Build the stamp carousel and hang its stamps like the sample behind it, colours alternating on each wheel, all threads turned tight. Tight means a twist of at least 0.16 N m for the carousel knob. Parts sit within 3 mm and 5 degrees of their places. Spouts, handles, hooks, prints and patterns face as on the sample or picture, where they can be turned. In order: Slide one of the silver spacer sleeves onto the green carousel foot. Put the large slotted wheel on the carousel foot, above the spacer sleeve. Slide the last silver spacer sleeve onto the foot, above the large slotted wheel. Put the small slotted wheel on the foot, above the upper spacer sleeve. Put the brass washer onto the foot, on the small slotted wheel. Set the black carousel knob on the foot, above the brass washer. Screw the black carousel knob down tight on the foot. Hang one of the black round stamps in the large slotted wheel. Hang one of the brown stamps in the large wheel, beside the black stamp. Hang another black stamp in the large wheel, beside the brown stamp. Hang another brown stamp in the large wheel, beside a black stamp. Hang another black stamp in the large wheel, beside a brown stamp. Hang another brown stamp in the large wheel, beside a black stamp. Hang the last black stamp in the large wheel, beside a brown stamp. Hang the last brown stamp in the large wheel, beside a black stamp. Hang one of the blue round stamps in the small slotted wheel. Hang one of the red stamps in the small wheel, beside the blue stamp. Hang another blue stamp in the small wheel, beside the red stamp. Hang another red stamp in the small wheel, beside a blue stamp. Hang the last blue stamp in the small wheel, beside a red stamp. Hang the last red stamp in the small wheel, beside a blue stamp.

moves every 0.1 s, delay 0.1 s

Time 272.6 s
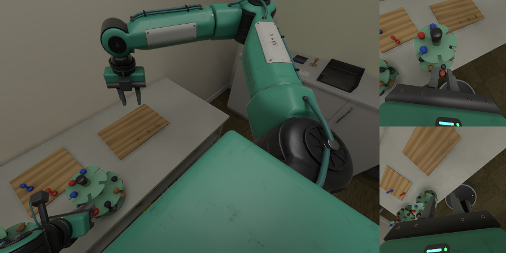C551 R450595355490599499597510521039e546537378 L422635280489582556598500519019e356565196

L496501505
L499500501
hold
hold
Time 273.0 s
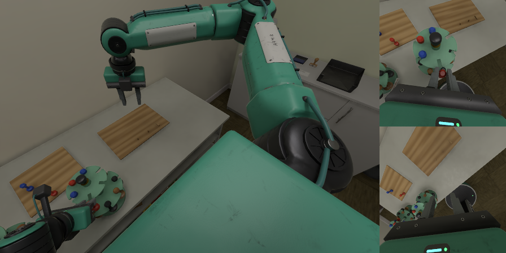C551 R450595355490599499597510521039e546537378 L421636283489582556598500519019e356565198

L497500506
L493501513
L490501516e499492506
L490500515500501500500
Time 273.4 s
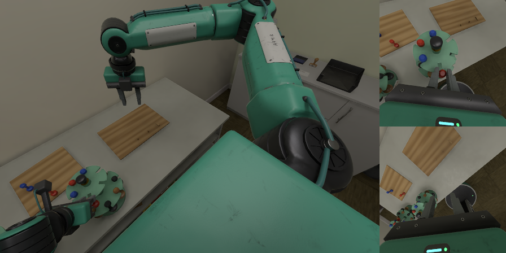C551 R450595355490599499597510521039e546537378 L419636286489582556598500519019e356564199

L490499511500502500500
L489499505501504500500
L485499499501508500500
L481500496500512500500
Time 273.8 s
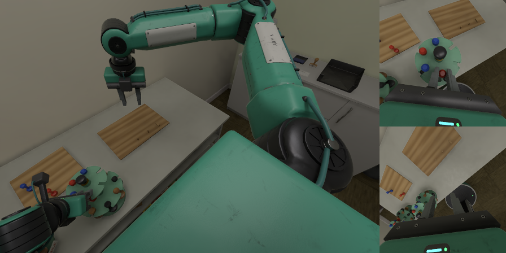C551 R450595354490599499597510521039e546537378 L414637290492582557599500515019e356561199

L478499499500513501500
L479500502501513501500
L485501504501510500500
L491502503501506500500
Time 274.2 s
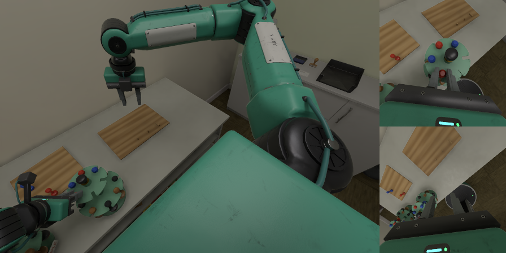C551 R450595355490599499597510521039e546537379 L406637290502582558600500496019e355555190

hold
L500500500500500500515
hold
L501499499
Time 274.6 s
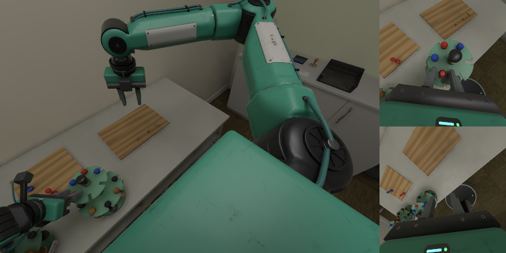C551 R450595355490599499597510521039e546537378 L404638291504582558600500493034e355553188

hold
L501499499
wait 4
L501500500
hold
hold
hold
L501492493
L499484488500500500503
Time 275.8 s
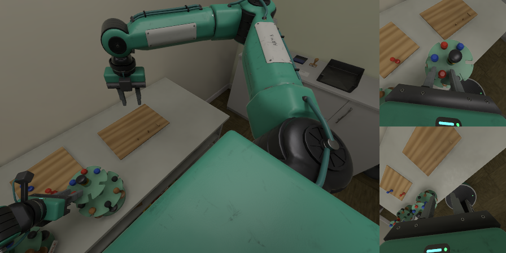C551 R450595355490599499597510521039e546537378 L404638291504582558600500493034e355553189

L494482489500497500500
L487485494500493500500e501489490
L477492502500488500500e501496497
L468499510500483500500e500503504
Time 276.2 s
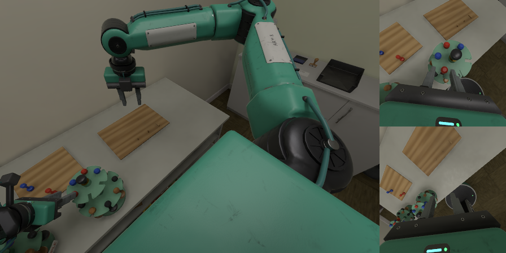C551 R450595355490599499597510521039e546537379 L401632288501582558600500498037e356549183

L464505513500481500500e499506508
L464507513500480500500e499509511
L464509511500480500500e499510511
L465510510500480500500
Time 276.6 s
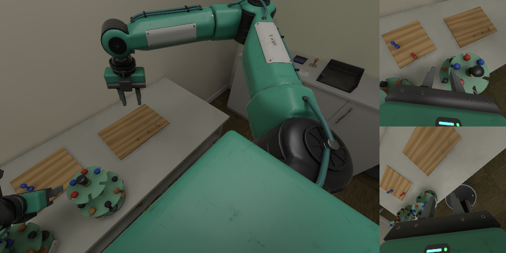C551 R450596355490599499597510521039e546537378 L387633292486582556597500524037e356551185

L465512509500480501500
L465513509500480501500
L465514508500480500500
L466514508501480500500
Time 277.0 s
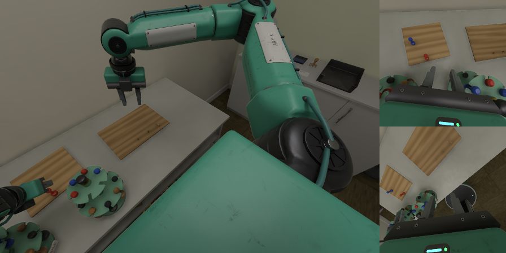C551 R450595355490599499597510521039e546537378 L372639297471582549586500551037e355556190

L466515508501480501500
L466515508500480501500
L466514507500480500500
L466514507500480500500
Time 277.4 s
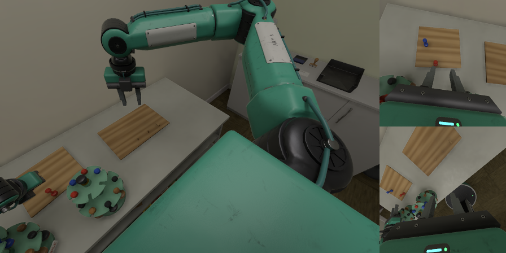C551 R450595354490599499597510521039e546537378 L357645300458582539568500573037e356561197

L467515507500480500500e504510525
L467515507500480500500
L467515507500481500500
L467515507501481500500
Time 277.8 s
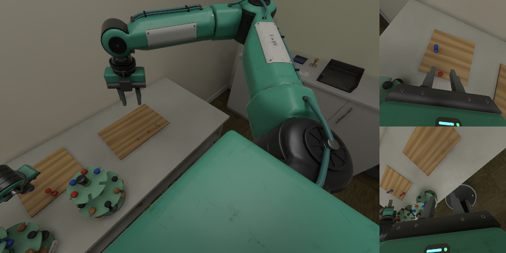C551 R450595354490599499597510521039e546537378 L342652304449582525544500590037e357566206

L467515506501480501500
L468516506500481501500
L472516505500485500500
L477516504500490500500
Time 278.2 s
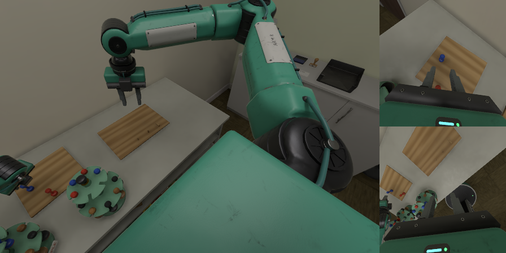C551 R450595354490599499597510521039e546537378 L328659307443582510517500599037e361572217

L484514501
L491510500500499501500
L496505499
hold
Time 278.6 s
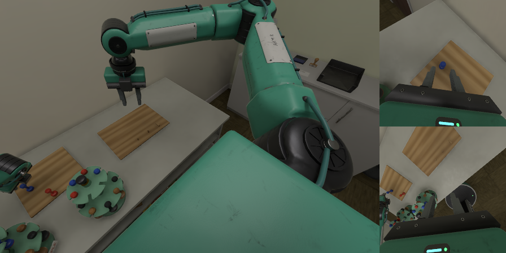C551 R450595354490599499597510521039e546537378 L321665308443582504507500600037e363577222

hold
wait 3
L500498499
hold
hold
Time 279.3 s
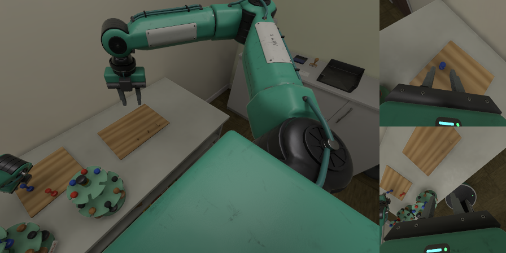C551 R450595354490599499597510521039e546537378 L320666308442582505508500600037e363577223

hold
L497505499
L493511500
L490516501
L488517501
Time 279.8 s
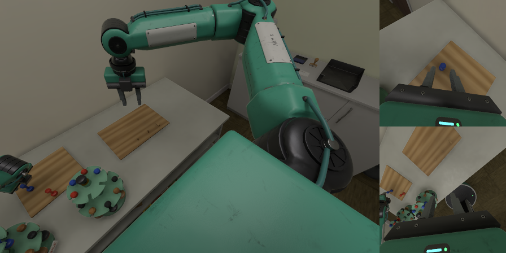C551 R450595354490599499597510521039e546537378 L319668308443582504508500600037e364579224

L489517501
L490514500
L493510500
L495507499
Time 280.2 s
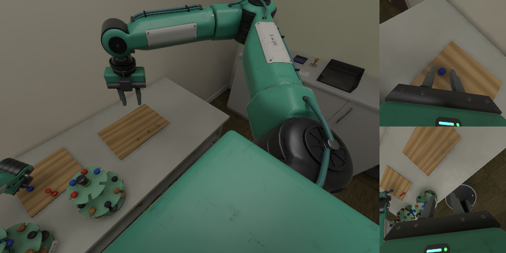C551 R450595354490599499597510521039e546537378 L314675309443582504508500600037e367584227

hold
L500500499
hold
L501499499500500500479
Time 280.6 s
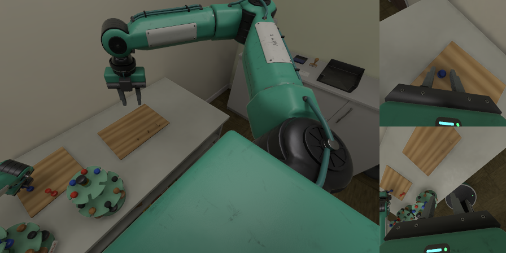C551 R450595354490599499597510521039e546537378 L312677309442582505508500600037e368585229

hold
hold
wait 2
L500499498500500500496
hold
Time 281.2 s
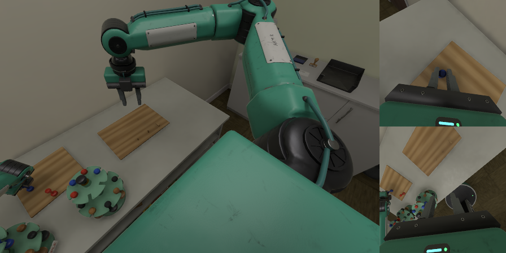C551 R450595354490599499597510521039e546537378 L312678309443582504508500600019e368585229

hold
L501499499
L501494499
L502484498
L505472493501503500500
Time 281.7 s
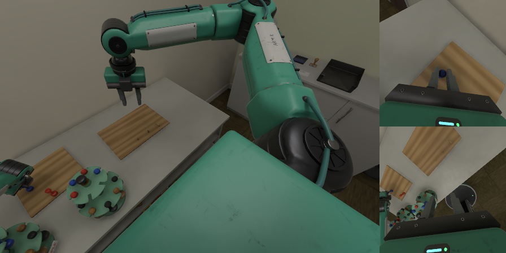C551 R450595354490599499597510521039e546537378 L312676309442582504508500600019e368585228

L510461485501507500500
L515457476500510500500
L519455471500513500500
L521457469499515499500
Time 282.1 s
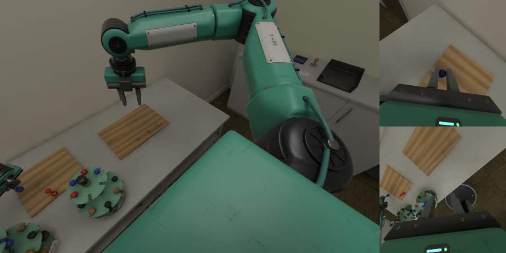C551 R450595354490599499597510521039e546537378 L317661302443581511518499598019e361574216

L522456469499515499500
L524457469500515500500
L526458469500516500500
L532462471500517500500
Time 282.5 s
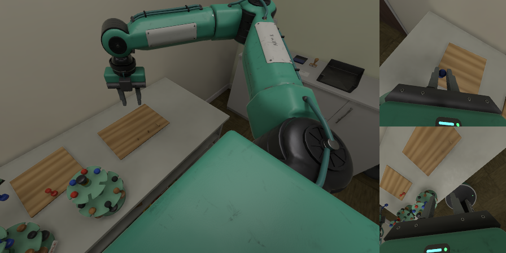C551 R450595354490599499597510521039e546537378 L326643290447581523539500592019e356562193

L539467475500518500500e502481459
L547476480499518500500
L554484486499518500500
L558494491500517500500
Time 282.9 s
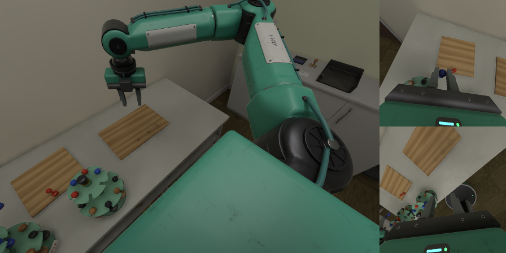C551 R450596355490599499597510521039e546537379 L343631281454582535561500579019e357555175

L559500496500516500500
L560503498500516500500
L561504499500515500500e498503509
L561504498500515499500e498502512
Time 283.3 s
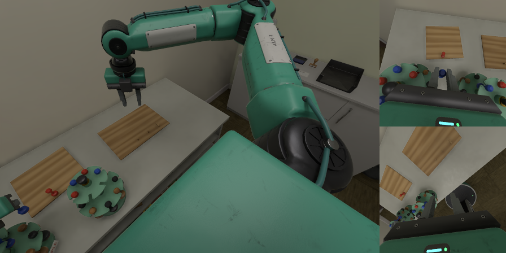C551 R450596355490599499597510521039e546537378 L368631279463581545578500563019e357556171

L560504498499515499500
L560504498499516500500
L560504498500516500500
L559504497500515500500
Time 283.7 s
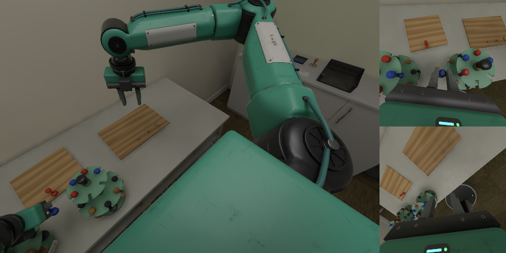C551 R450595355490599499597510521039e546537378 L392632278474582552590500544019e356557177

L557504497500514500500
L552504498500513500500e499508532
L544503500500511500500e499507530
L532503503500509500500e500507524
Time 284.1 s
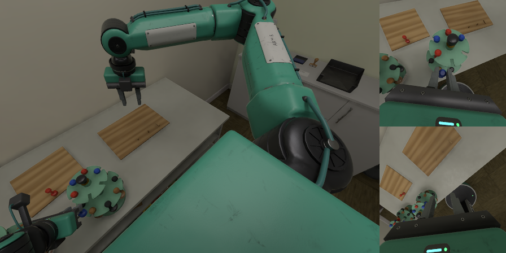C551 R450596355490599499597510521039e546537378 L415634278485582556597500526019e355562188

L519503507500506500500e501506519
L507503509500503499500e502502513
L499502510e500497507
L496501508
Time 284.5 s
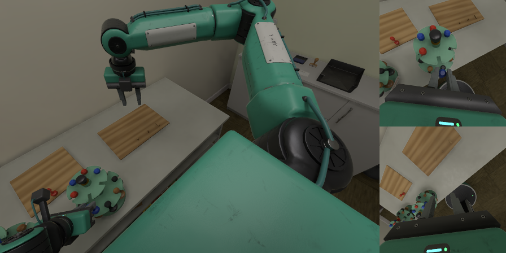C551 R450596355490599499597510521039e546537378 L422636281489582556598500519019e356564197

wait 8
L501500499
hold
hold
hold
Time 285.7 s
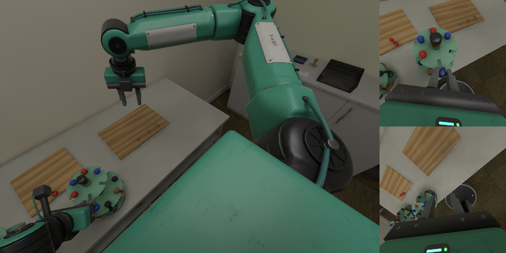C551 R450596355490599499597510521039e546537378 L421636283490582557598500519019e356564198

L497500505
L493500511
L491500515
L491500515500501501500
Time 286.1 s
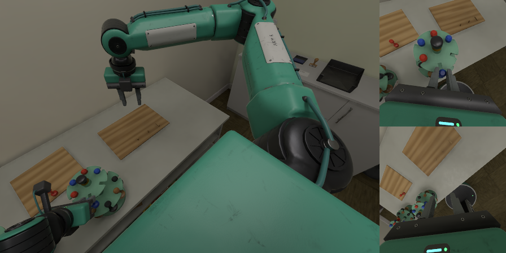C551 R450596355490599499597510521039e546537378 L419637286490582557598500519019e356563198

L491500511500502501500
L490499505500504500500
L485499498500508500500
L481499495500512500500
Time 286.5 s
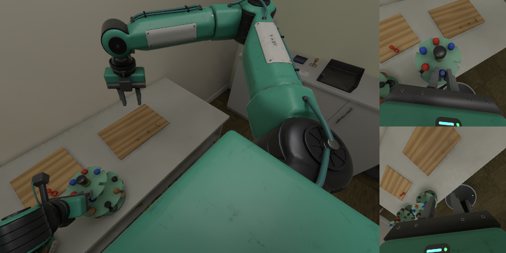C551 R450596354490599499597510521039e546537378 L414637290492582557599500514019e356561198

L479499498501513500500
L480501502501512500500
L486502503501509500500
L492502503500506500500
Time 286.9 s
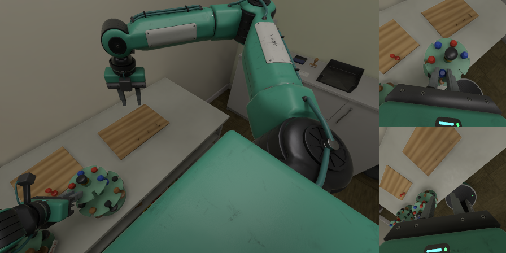C551 R450596355490599499597510521039e546537379 L406637290502582558600500497019e355555190

hold
L500500500500501500515
hold
hold
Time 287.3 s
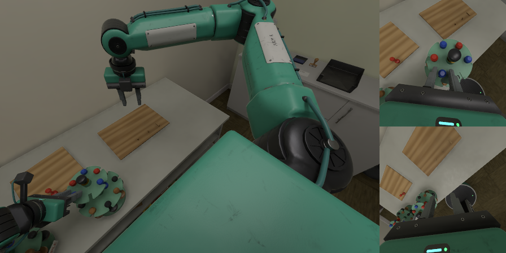C551 R450596355490599499597510521039e546537378 L404638290504582558600500493034e355553188

L501499499
hold
hold
L501491494
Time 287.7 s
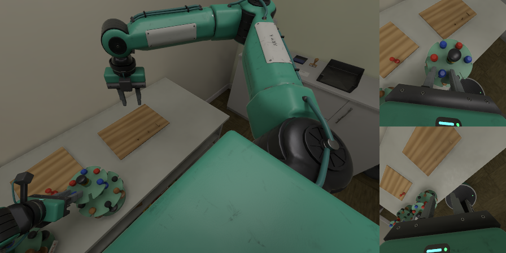C551 R450596355490599499597510521039e546537378 L405638290504582558600500493034e355553188

L501483489500499501503e501485492
L502476491500497501500e501483493
L504472500500494500500
L507468515500489500500
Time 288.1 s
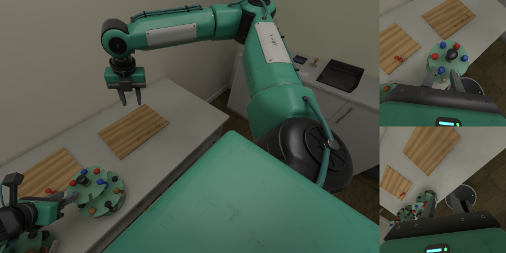C551 R450596355490599499597510521039e546537378 L405631288502582558600500496037e356549186

L510466527500484500500
L512465533500482500500
L511465533500481500500
L509470528500481500500e508482545
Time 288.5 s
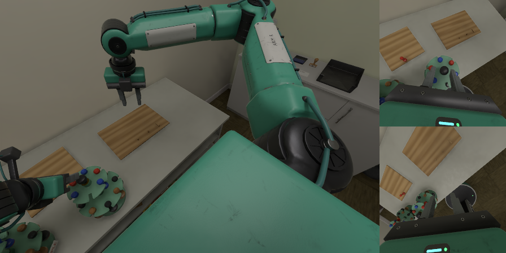C551 R450596355490599499597510521039e546537378 L408617299489582557598500518037e356543198

L505478521500481500500e509486539
L499490514501481500500e508494531
L494502507501481500500
L487516498500481500500
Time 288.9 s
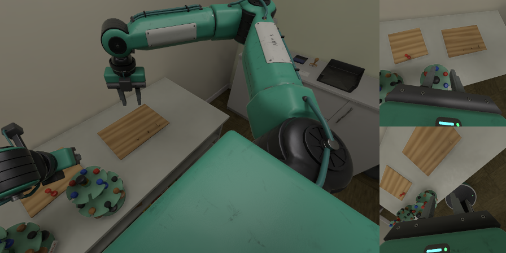C551 R450595354490599499597510521039e546537378 L409609307474582552589500545037e360538214

L481526492500482500500
L474532492500482500500
L470533495500481500500
L467529503500480500500
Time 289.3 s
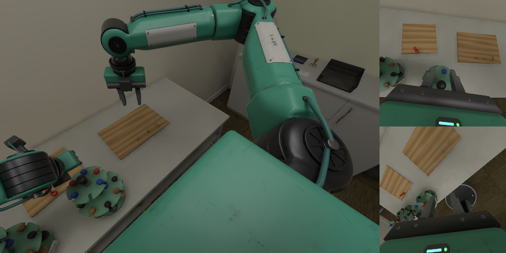C551 R450595354490599499597510521039e546537378 L400621305462582543574500567037e360544219

L466525511500480500500
L464520520501481500500
L462516525501481501500
L461514527500481501500
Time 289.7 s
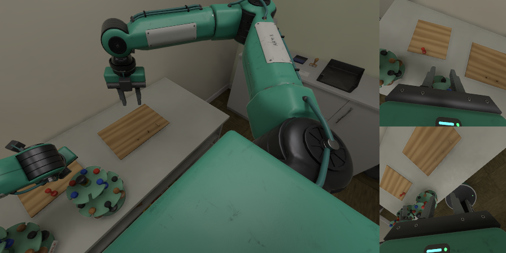C551 R450595354490599499597510521039e546537378 L385631312451582530552499585037e361553223

L463514527500481500500
L464515523500481500500
L467517515501481500500
L470520505501481500500
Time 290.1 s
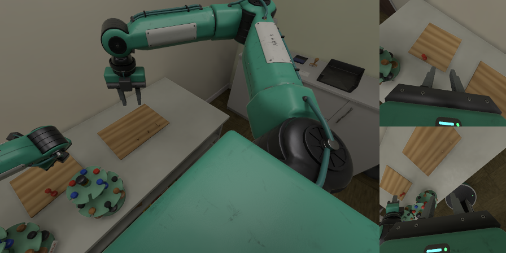C551 R450595354490599499597510521039e546537378 L370638322444582515526500597037e365559232

L474524494500481500500
L478527482500481500500
L482530472501481500500
L485532466501482500500
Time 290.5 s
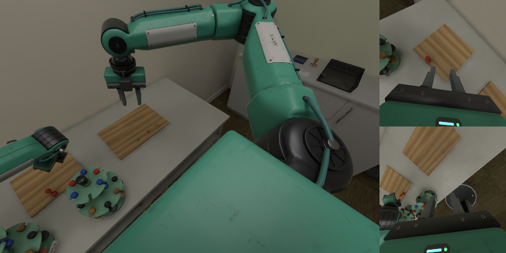C551 R450595354490599499597510521039e546537378 L359649318443582499498500600037e367566236

L486531466500484500500
L487528473500488500500
L488524481500492500500
L490517489
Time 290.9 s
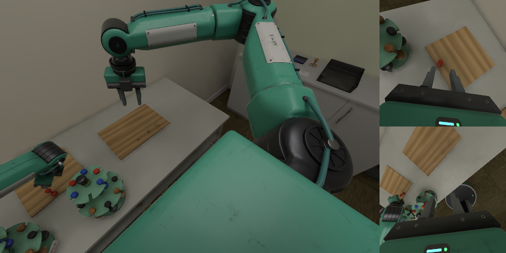C551 R450595354490599499597510521039e546537378 L353662307444582487477500597037e366574232

L494511495
L497504498
hold
hold
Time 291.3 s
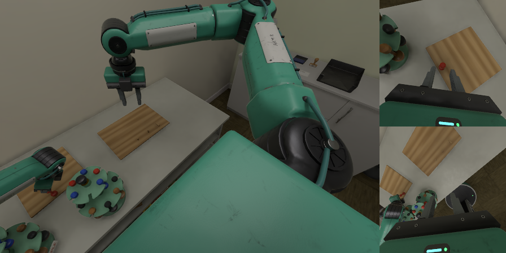C551 R450595354490599499597510521039e546537378 L351666305444582486476500597037e366577230

hold
L497506499
L493513498
L490518497
L488518497
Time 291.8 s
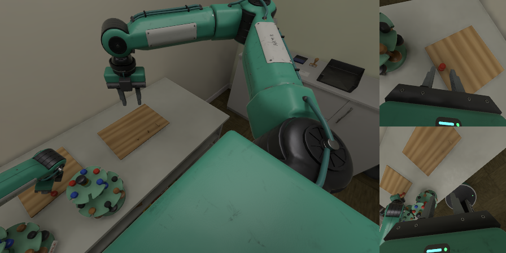C551 R450595354490599499597510521039e546537378 L349670305445582486476500597037e367579231

L489517496
L490515496
L492511497
L494507498
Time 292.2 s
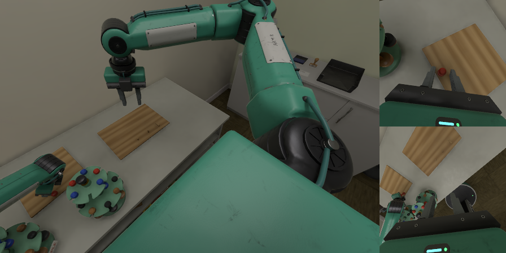C551 R450595354490599499597510521039e546537378 L344677304445582486476500597037e368583231

L498503498
hold
hold
L500499499
L500499499500500501479
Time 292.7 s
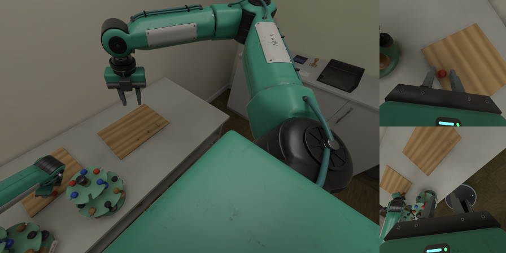C551 R450595354490599499597510521039e546537378 L343679303445582486476500597037e369584231

hold
hold
hold
hold
hold
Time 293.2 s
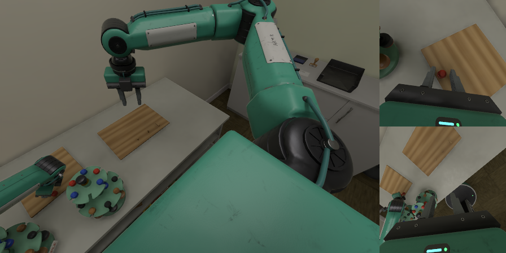C551 R450595354490599499597510521039e546537378 L343679303444582486476500597037e369584231

hold
hold
hold
L500499499500500500495
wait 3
L501489499
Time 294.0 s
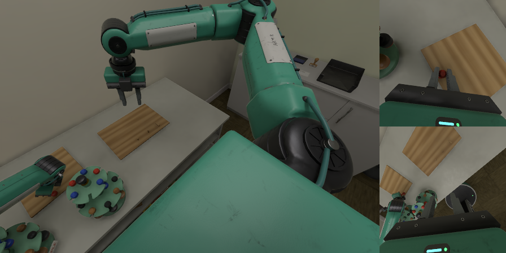C551 R450595354490599499597510521039e546537378 L343679303444582486476500597019e369584231

L503478501500501500500
L507466509501505500500
L513459518500510500500
L519455526500515500500
